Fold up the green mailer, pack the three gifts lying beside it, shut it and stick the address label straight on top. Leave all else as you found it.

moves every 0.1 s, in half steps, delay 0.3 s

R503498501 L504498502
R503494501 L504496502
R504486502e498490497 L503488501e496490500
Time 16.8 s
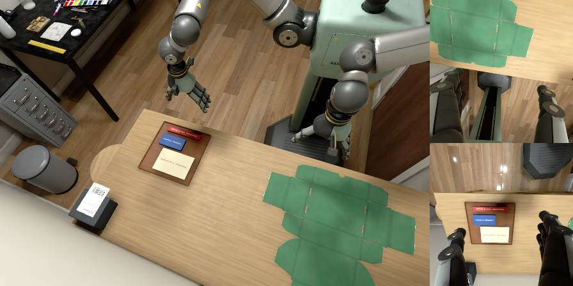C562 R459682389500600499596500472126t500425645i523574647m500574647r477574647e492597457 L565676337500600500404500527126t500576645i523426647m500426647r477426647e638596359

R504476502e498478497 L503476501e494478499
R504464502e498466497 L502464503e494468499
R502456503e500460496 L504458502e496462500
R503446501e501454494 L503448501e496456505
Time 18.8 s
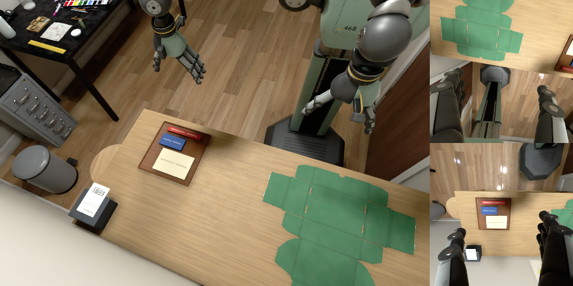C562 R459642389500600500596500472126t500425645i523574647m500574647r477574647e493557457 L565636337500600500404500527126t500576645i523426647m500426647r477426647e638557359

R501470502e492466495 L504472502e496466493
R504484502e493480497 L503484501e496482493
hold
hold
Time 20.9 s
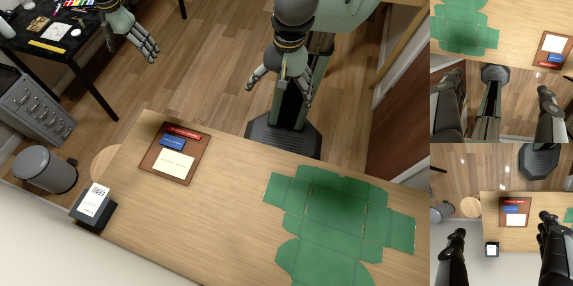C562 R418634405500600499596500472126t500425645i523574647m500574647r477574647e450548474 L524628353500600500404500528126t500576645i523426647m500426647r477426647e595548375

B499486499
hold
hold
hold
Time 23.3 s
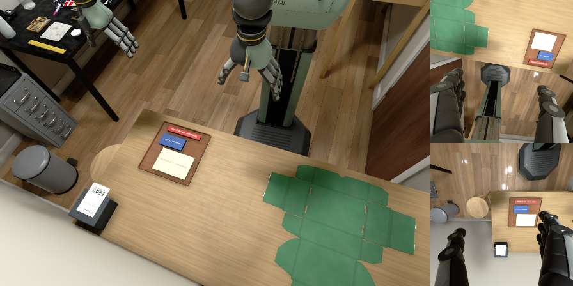C562 R405633411500600499596500472126t500425645i523574647m500574647r477574647e439548478 L511628358500600500404500528126t500576645i523426647m500426647r477426647e584548379

Lt500509495i500491496m500491496r500491496
Lt500518488i500481489m500481489r500481489
Lt500524483i500478487m500479487r500479487
Lt500520483i500481486m500481486r500481486
Lt500513488i500488490m500487490r500487490
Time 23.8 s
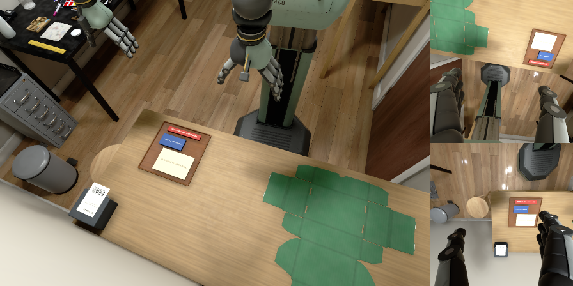C562 R405633411500600499596500472126t500425645i523574647m500574647r477574647e439548478 L511628358500600500404500528126t500582641i523418643m500418643r477418643e584548379

hold
hold
hold
R529516498500504492500t500503500i500497500m500497500r500497500 L527518485501480502500t500500501i500499499m500501500r500501500e521504485
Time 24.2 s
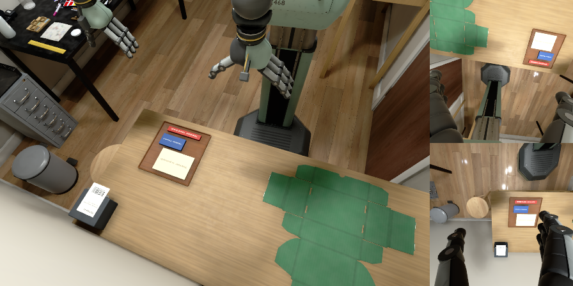C562 R405633411500600499596500472126t500425645i523574647m500574647r477574647e439548478 L511628358500600500404500528126t500601626i523400630m500399629r477399629e584548379

R553532494501508483500t500507500i500493500m500493500r500493500 L549536468501460504500e546512465
R564538491500510479500t500510500i500491500m500491500r500491500 L559544459502452506500e557524453
R566536490499508477500t500510500i500490500m500490500r500490500 L558542457502452506500m500498499r500498499
R565536493501508477500t500509499i500490499m500490499r500490499 L559542459502454506500
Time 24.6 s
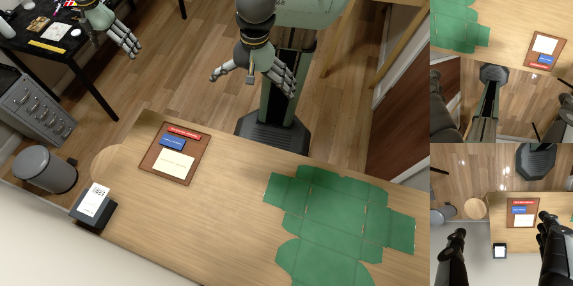C562 R410637410506600500595494469125t500428645i523570647m500570647r477570647e437550478 L516632354499600501401499514126t500602625i523400630m500401631r477401631e590549375

R561536494501506477500t500507499i500489499m500489499r500489499 L555540462502454506500
R563536493501504475500t500506500i500491500m500491500r500491500 L556542464501452504500
R563536493501504475500t500506500i500496500m500496500r500496500 L555542462501452504500
R563538493501504475500t500507500i500497500m500497500r500497500 L557542462501454504500
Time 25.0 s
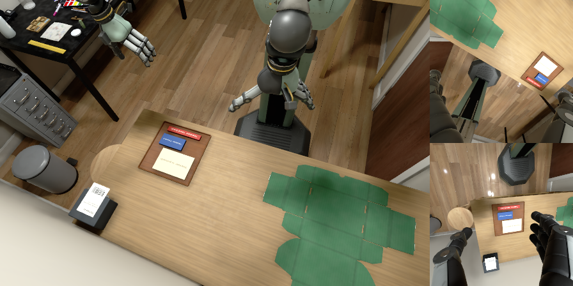C562 R424645408523597500591478463100t500439645i523557647m500557647r477557647e431558479 L528641345494600501403495478126t500602626i523400630m500399629r477399629e603555366

R564538491501504475500t500502501i500496500m500496500r500496500 L559542459502454506500
R562538491501502475500t500498500i500499500m500499500r500499500 L557542462502454506500
R563540493499502475500t500500499 L557544462501452504500
R561540494497502476500t500502499i500499500m500499500r500499500 L555542462501454504500
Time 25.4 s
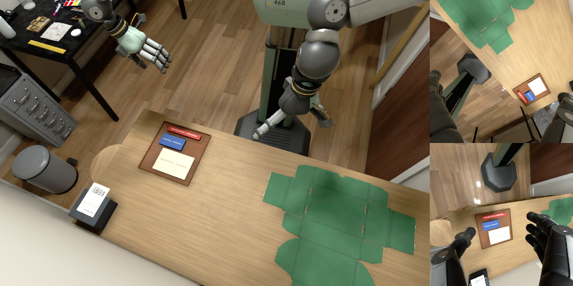C562 R437654406541591500584462461089t500444645i523551646m500551646r477551646e425567479 L539651336491600500416493446126t500602626i523400630m500399630r477399630e615563359

R561540494497502476500t500511500i500495500m500495500r500495500 L557542462501454504500e545530490
R561540496495502476500t500503500i500501500m500501500r500501500 L557542460499452504500e545536490
R561540496493502477500i500502500m500502500r500502500 L557542460499452504500e545544488
R563542495493504477500 L557542462502454506500
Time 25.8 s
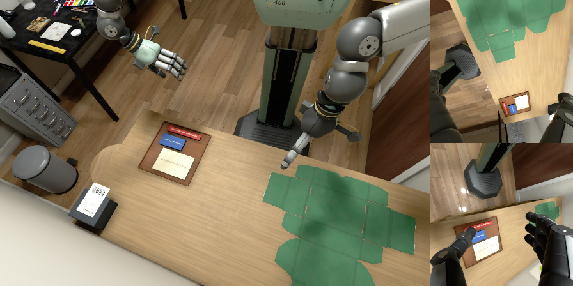C562 R451663404557582498575447460086t500446645i523549646m500549646r477549646e420579479 L551660327488599498441491420126t500602626i523400630m500399630r477399630e626571356

R563542495494506479500i500501500m500501500r500501500 L557542460502454506500
R562540498492506480500 L557542460501454504500
R562540498490506480500 L555542462501454504500
R562540498488508481500e499558517 L554542465502454506500
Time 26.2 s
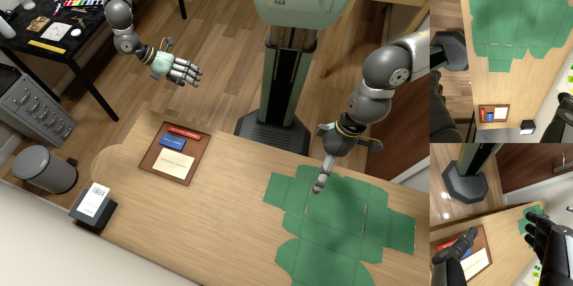C562 R464672402570571493564434461086t500447645i523551647m500551647r477551647e416594481 L563670318486599494473491404126t500602626i523400630m500399630r477399630e637580355

R563542500486510481500e501536516 L557542462500452506500
R565540499485512484500e499516511 L559544459501452504500
R565538499487512485500e501520502 L555542460501454504500
R565540501487514485500e501528504 L555544460501452504500e519530500
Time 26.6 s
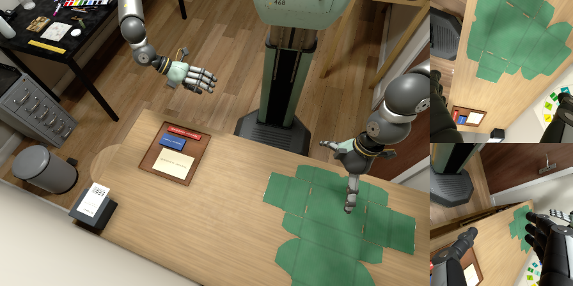C562 R478680400579559483551422464086t500447645i523551647m500551647r477551647e416606485 L574680309485598490509492401126t500602626i523400630m500399630r477399630e644588355

R563540502486516488500 L555542462502452506500e517526501
R564538503484518490500 L555542460500452506500
R566538505485520492500 L555544462499454504500
R567538507486522496500 L555542462501454504500
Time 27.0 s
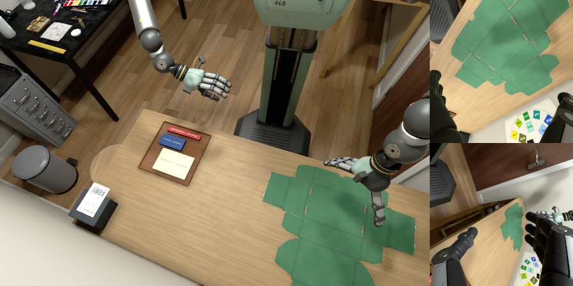C562 R491689399583547470538413468086t500447645i523551647m500551647r477551647e416611486 L586689300486598487543494410126t500602626i523400630m500399630r477399630e649594355

R569536508487522500500 L555542462501452504500
R569534508490522503500 L555542460501452504500
R570532510491522505500 L555542460499454504500
R571530514492522509500 L553542461500454506500
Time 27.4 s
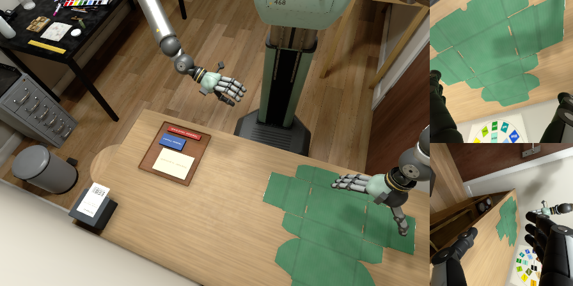C562 R505697400579540453530409472086t500447645i523551647m500551647r477551647e419624490 L598699292489598484572497431126t500602626i523400630m500399630r477399630e651601356

R567526515495520510500 L550540466501456504500
R541514511498512507500e524544518 L531524480501474502500
R514504506
R499500502
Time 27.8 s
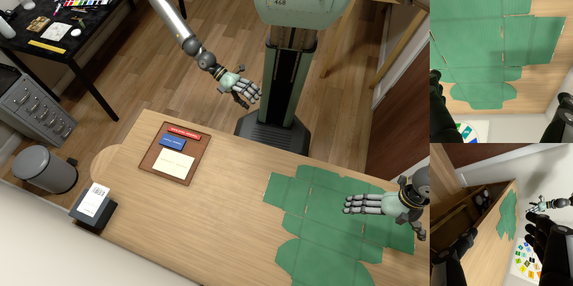C562 R520703401568541439530409472086t500447645i523551647m500551647r477551647e426641498 L609708283491598481591500460126t500602626i523400630m500399630r477399630e650608355

hold
hold
hold
R501498504 L501496504
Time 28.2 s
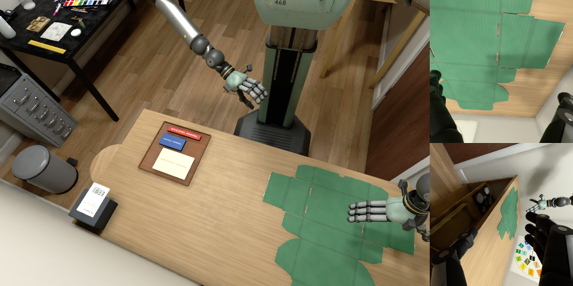C562 R521704401566541437530409471086t500447645i523551647m500551647r477551647e427643499 L610709282492598481593501463126t500602626i523400630m500399630r477399630e650609355

hold
hold
hold
R516520518494506495500 L499542504e485520492
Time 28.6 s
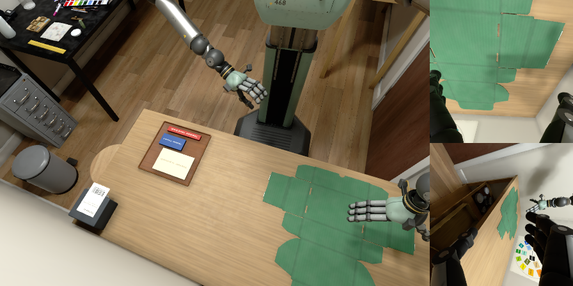C562 R521704402566541437530409472086t500447645i523551647m500551647r477551647e427642499 L611709282492598481593500463126t500602626i523400630m500399630r477399630e651609355

R533542532489512491500 L497586505e475542493
R539552538486514490500 L495606506e465560490
R539550538486512490500 L497600505e464558492
R538548536486512490500 L497582505
R538550536488512489500 L497562503
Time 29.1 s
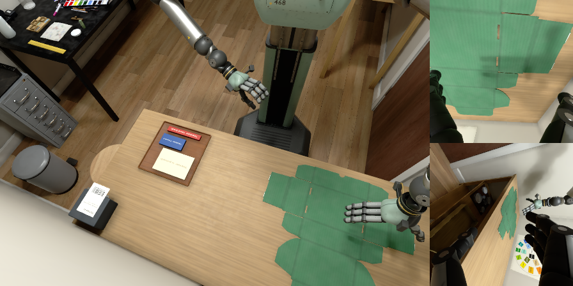C562 R525710405564535432524406475086t500447645i523551647m500551647r477551647e435650506 L610721282492598481593500463126t500602626i523400630m500399630r477399630e646616353

R538552536488512489500 L499546502
R535546533489512491500 L501536502
R521526521492508494500 L501520502
R509510508
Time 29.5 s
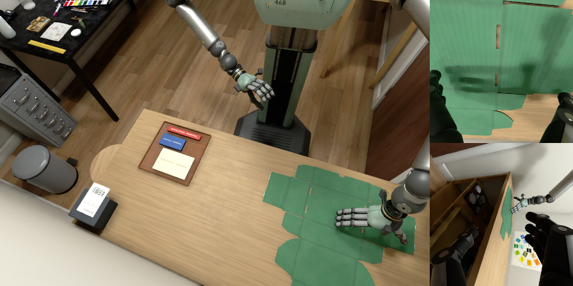C562 R533721412560523423515403482086t500447645i523551647m500551647r477551647e448660514 L610738283492598481593500463126t500602626i523400630m500399630r477399630e641626353

hold
Lt500499500
L499512504
hold
